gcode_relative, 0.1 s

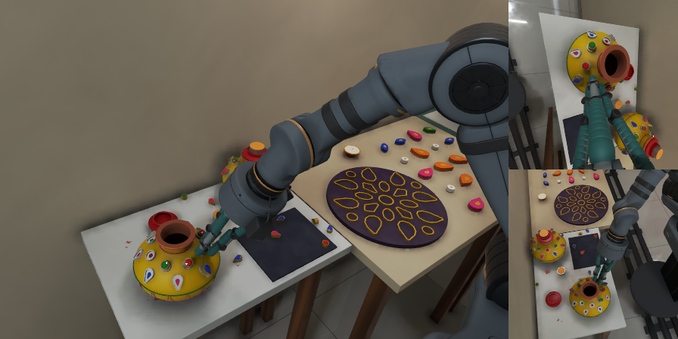R 509 113 875, 35 32 -88, 64 60 48, 15. Base. Camera 69 353 1426, 64 -49 -59, -56 -82 7

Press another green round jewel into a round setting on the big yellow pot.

G91 G1 X1.3 Y1.1 Z-3.1 A0.0 B0.0 C0.0 S0.3
